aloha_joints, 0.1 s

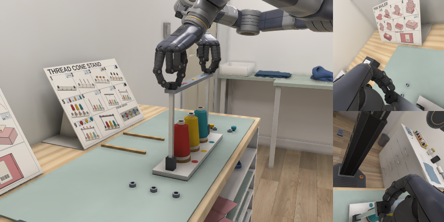R joints 21 87 -78 72 121 -102 -89, 427 -46 250, 0 0 -100, -83 55 0, 23, tips 15 26 124, 23 65 125, 7 62 125, -10 40 66, -21 39 59. L joints 53 100 -87 119 68 -108 120, 423 266 250, 1 0 -100, -52 -85 -1, 23, tips 15 -26 124, 24 -62 125, 6 -66 125, -10 -41 66, -21 -39 59. Torso joints 622. Base. Camera 117 961 372, 40 -88 -25, -91 -42 0
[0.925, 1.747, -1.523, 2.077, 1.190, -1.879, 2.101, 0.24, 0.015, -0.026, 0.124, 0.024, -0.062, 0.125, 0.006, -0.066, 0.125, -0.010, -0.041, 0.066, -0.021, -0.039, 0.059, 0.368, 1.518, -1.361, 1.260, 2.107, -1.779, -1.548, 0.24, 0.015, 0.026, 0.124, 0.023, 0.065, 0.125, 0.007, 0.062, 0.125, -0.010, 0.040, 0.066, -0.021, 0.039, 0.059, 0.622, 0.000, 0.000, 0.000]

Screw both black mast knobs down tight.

[0.961, 1.749, -1.518, 2.105, 1.168, -1.831, 2.028, 0.22, 0.015, -0.026, 0.124, 0.024, -0.059, 0.125, 0.006, -0.066, 0.125, -0.010, -0.041, 0.065, -0.021, -0.039, 0.059, 0.404, 1.515, -1.366, 1.301, 2.110, -1.723, -1.475, 0.06, 0.016, 0.036, 0.122, 0.023, 0.061, 0.124, 0.007, 0.061, 0.124, -0.010, 0.040, 0.063, -0.020, 0.039, 0.056, 0.623, 0.000, 0.000, 0.000]
